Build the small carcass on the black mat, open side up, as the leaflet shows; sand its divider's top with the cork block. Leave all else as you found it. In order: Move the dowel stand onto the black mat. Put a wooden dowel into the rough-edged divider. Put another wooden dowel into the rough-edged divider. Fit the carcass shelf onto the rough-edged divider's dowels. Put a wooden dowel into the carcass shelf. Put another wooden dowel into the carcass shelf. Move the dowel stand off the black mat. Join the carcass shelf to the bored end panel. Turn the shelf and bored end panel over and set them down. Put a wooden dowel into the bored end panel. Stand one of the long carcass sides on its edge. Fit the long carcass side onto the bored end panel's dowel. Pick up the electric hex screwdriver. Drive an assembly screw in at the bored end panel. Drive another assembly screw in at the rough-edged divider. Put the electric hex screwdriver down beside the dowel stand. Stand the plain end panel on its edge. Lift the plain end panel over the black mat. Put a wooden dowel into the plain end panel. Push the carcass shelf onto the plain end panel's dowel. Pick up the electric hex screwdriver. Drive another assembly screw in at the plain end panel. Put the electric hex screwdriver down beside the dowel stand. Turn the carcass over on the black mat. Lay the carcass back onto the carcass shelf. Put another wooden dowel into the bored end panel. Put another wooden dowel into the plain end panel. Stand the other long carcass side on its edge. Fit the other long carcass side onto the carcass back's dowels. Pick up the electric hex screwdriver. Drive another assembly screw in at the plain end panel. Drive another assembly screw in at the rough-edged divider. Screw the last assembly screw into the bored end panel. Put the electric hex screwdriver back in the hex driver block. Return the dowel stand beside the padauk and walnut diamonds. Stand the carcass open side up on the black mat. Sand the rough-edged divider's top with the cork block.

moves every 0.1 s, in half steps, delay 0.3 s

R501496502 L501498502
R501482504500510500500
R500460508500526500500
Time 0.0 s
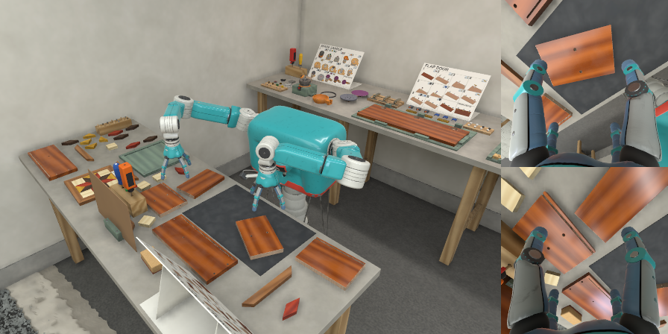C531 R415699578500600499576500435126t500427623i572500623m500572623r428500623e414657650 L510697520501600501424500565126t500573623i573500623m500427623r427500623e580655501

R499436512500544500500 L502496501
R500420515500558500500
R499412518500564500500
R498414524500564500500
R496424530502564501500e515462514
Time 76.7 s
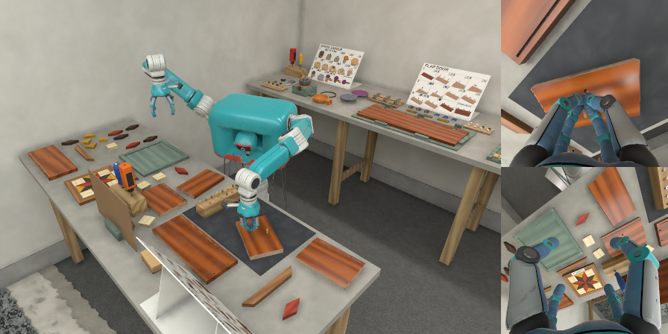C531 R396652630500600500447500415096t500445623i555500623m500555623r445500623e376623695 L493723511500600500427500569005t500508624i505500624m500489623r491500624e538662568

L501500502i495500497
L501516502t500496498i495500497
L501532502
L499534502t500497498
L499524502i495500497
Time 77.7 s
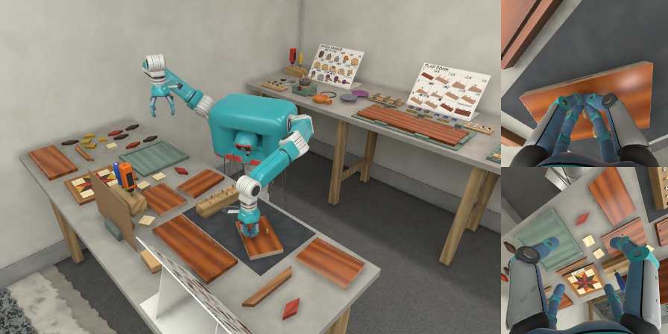C531 R396652630500600500447500415096t500445623i555500623m500555623r445500623e376623695 L493731511500600500427500569005t500508623i505500623m500489623r491500623e539665567

L501496502m500492501r490500501
Lm500494501r493500501
Li504500500
L501500502t500500501
L504504501
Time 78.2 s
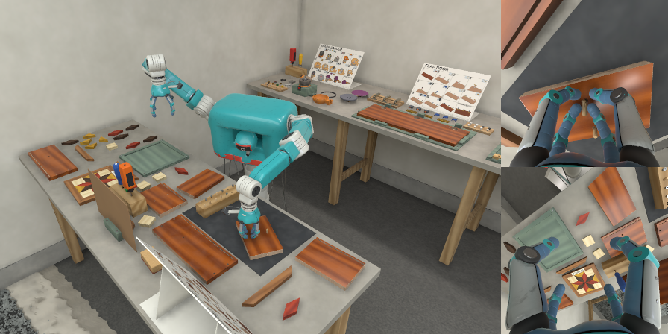C531 R396652630500600500447500415096t500445623i555500623m500555623r445500623e376623695 L493731511500600500427500569024t500520623i519500624m500482623r482500623e539665567

L504504501t500499500i499500500
L502504501
L499502502t500499500
Lt500499500
hold
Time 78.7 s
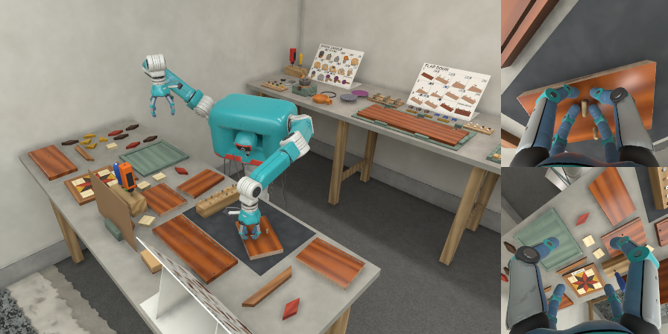C531 R396652630500600500447500415096t500445623i555500623m500555623r445500623e376623695 L494732511500600500427500569025t500520623i519500623m500481623r481500623e539665567

hold
hold
hold
L499500502t500495500i494500500m500505500r505500500
hold
Lt500495500m500506500r505500500
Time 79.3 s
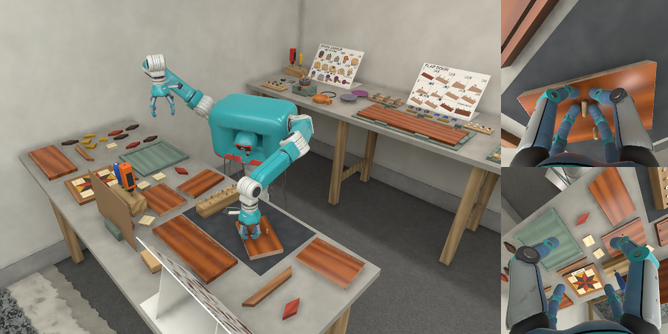C531 R396652630500600500447500415096t500445623i555500623m500555623r445500623e376623695 L494732511500600500427500569024t500519623i519500623m500481623r481500623e539665567

Lt500497499i494500498m500505498r505500498
Lt500491496i487500494m500513494r513500494
L499498502t500499500i499500500m500501500r501500500
hold
Lm500497502r498500502
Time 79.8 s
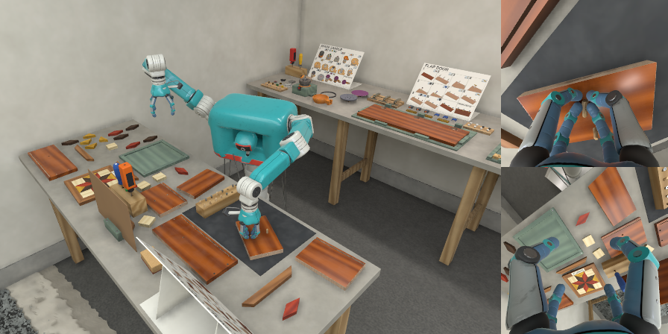C531 R396652630500600500447500415096t500445623i555500623m500555623r445500623e376623695 L494732511500600500427500569009t500511622i510500622m500489622r488500622e539665567

Lt500502501i503500501r499500501
hold
hold
L501494502
L501490502
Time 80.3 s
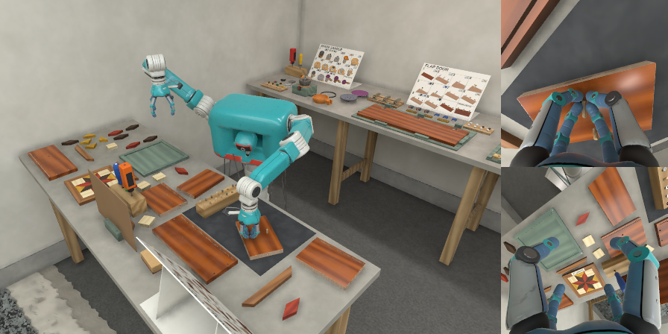C531 R396652630500600500447500415096t500445623i555500623m500555623r445500623e376623695 L493732511500600500428500569011t500513623i512500623m500487623r487500623e539665567

L502486501
L500482500
L499478502m500500499
L501478502
L501478502
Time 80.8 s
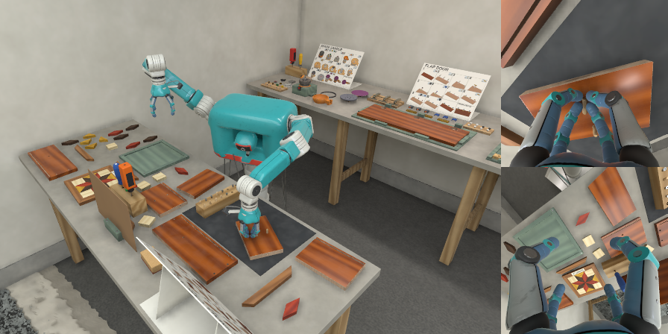C531 R396652630500600500447500415096t500445623i555500623m500555623r445500623e376623695 L494730511500600500427500569012t500513623i513500623m500487624r487500623e539664567

L499480502
hold
hold
hold
L502506494t500504500i504500500m500496501r496500500
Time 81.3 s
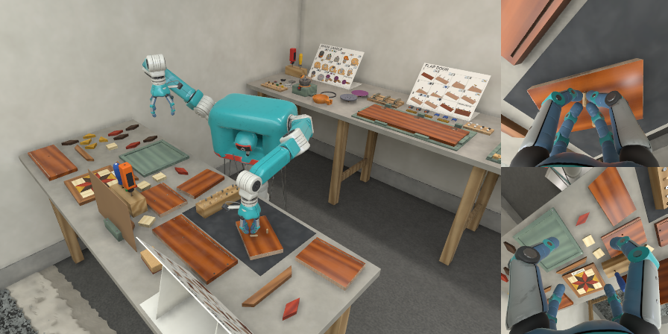C531 R396652630500600500447500415096t500445623i555500623m500555623r445500623e376623695 L493726511500600500427500569012t500513623i513500623m500487623r487500623e539662568

L501514488501500498500t500505500i505500500r495500500
L500516492m500496500
L501514498
L501512502
L501512502
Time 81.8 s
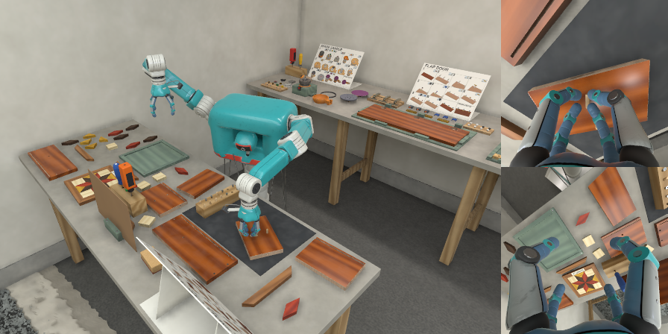C531 R396652630500600500447500415096t500445623i555500623m500555623r445500623e376623695 L493729509500600500428500569020t500517623i516500623m500484623r483500623e536666568

L502510501
L502508501
hold
L499500502
Lt500496500i496500500m500504500r504500500
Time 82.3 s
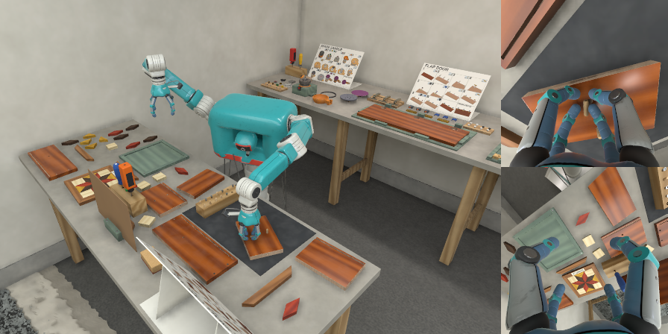C531 R396652630500600500447500415096t500445623i555500623m500555623r445500623e376623695 L494732509500600500428500569022t500518623i518500623m500482623r482500623e536668567

Lt500495500i495500500r505500500
Lt500495500i495500500m500505500r505500500
L502502501t500495500i495500500m500505500r505500500
Lt500495500i495500500m500505500r505500500
Lt500499499i499500499m500502499r502500499
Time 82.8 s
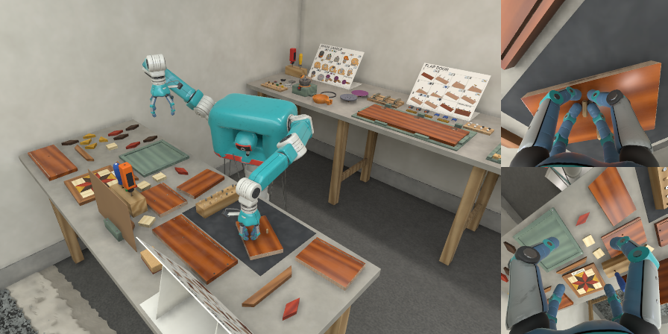C531 R396652630500600500447500415096t500445623i555500623m500555623r445500623e376623695 L493732510500600500428500569014t500513623i514500623m500486623r486500623e536668567

Lt500496497i492500495m500508495r509500495
L502502501
Lt500495498i493500497m500509496r510500495
Lm500507497
Lt500497499r509500496
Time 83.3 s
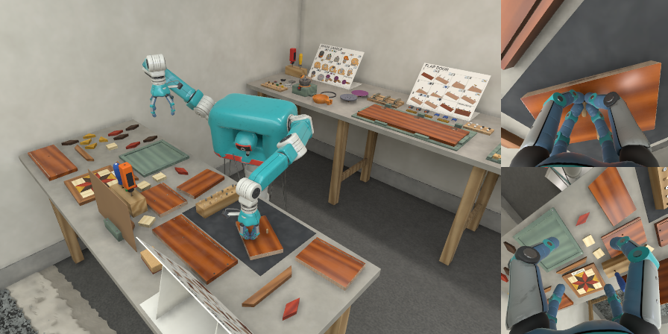C531 R396652630500600500447500415096t500445623i555500623m500555623r445500623e376623695 L493733510501600500428500569005t500508621i507500621m500490622r488500623e536668567

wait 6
L500496500
L500492500
L502488501
L502486501t500497498i495500497m500508496r509500495
L501482502t500496498i494500497m500509496r510500495
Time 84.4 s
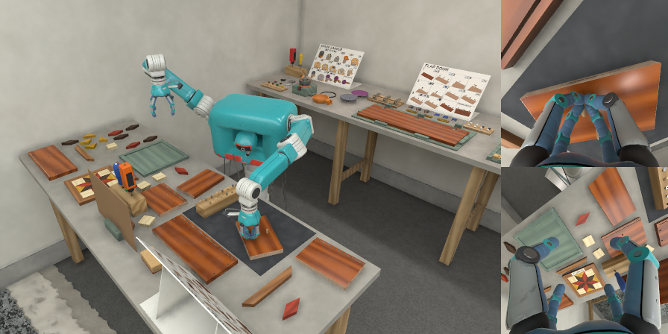C531 R396652630500600500447500415096t500445623i555500623m500555623r445500623e376623695 L493732510501600500427500569004t500507622i507500621m500490622r490500622e536668567

L499482502t500495498i493500496m500511495r511500495
Lt500494497i491500495m500512493r512500493
Lt500494496i490500494m500513492r514500492
Lt500493495m500514491r515500491
Lt500497498i495500497m500509495r509500495
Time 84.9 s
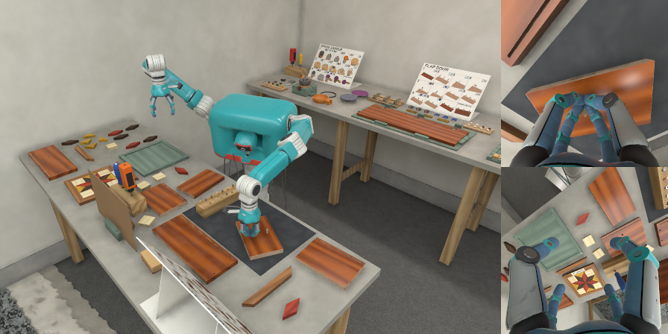C531 R396652630500600500447500415096t500445623i555500623m500555623r445500623e376623695 L494729509500600500427500569003t500507622i506500621m500490623r490500623e536666567

L499494502t500501500i501500500m500504498r504500498
L499488502
L499482502
L501484502m500504498
hold
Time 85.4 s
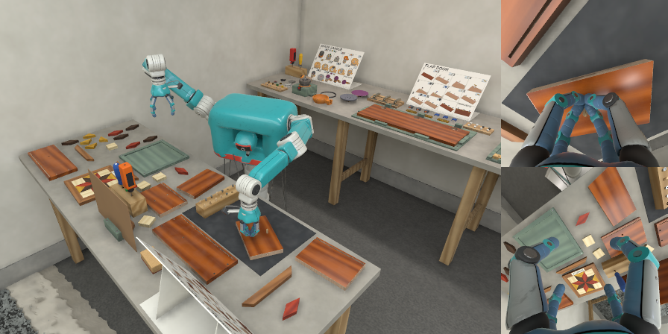C531 R396652630500600500447500415096t500445623i555500623m500555623r445500623e376623695 L493728509500600500428500569005t500508622i507500621m500490623r490500623e536666568

hold
Li498500500
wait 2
L498496506501502504500
L492488529506506518500
L486478561512512532500
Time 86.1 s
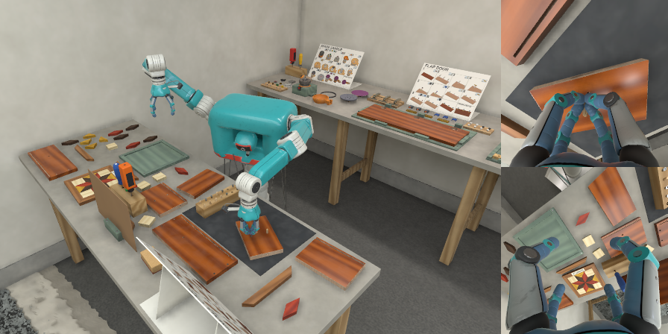C531 R396652630500600500447500415096t500445623i555500623m500555623r445500623e376623695 L493727510500600500427500569005t500509622i507500622m500490623r490500623e536665568

L481468590517520548500
L474464607522524559500
L475466603525526564500
L479472588525526564500
L483478574525526564500e572550502
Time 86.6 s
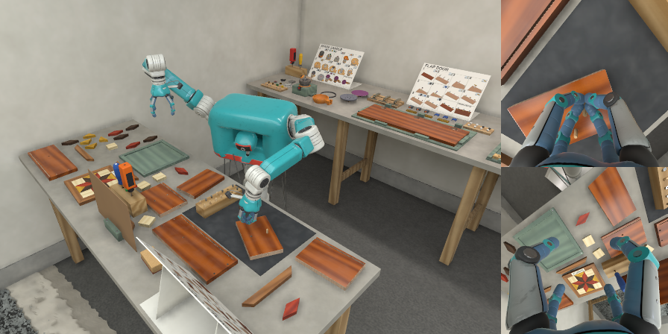C531 R396652630500600500447500415096t500445623i555500623m500555623r445500623e376623695 L488721528468593515443468576005t500509622i507500622m500490623r490500623e560658567

L486482562525526564500
L487484559524526566500
L486486561525526564500
L482482578523526564500
L475482595523526562500
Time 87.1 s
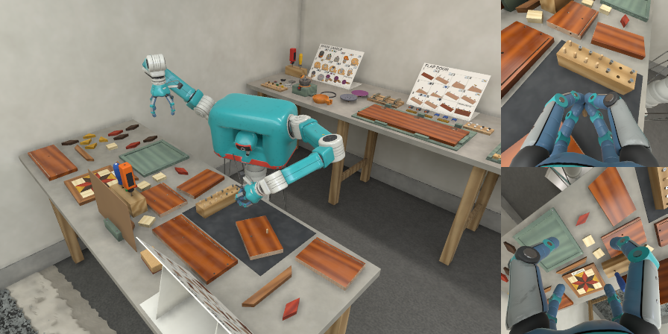C531 R396652630500600500447500415096t500445623i555500623m500555623r445500623e376623695 L482715549429553545494431572005t500509622i507500622m500490623r490500623e578673567

L476492591519522553500e500578506
L481506572514516541500e492566506
L489518543509508523500
L498522516
L501514502
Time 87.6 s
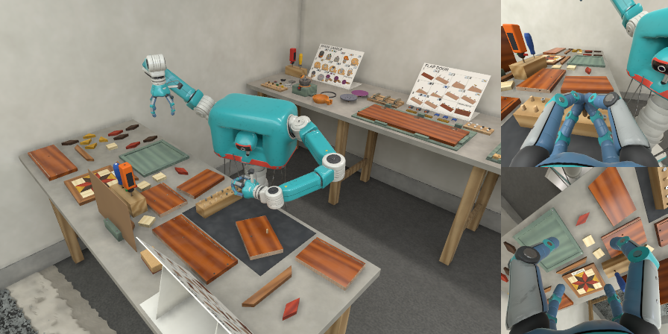C531 R396652630500600500447500415096t500445623i555500623m500555623r445500623e376623695 L476711571425503566545429554005t500509622i507500622m500490623r490500623e580695568

L500504500500502500500
hold
hold
hold
L499510502
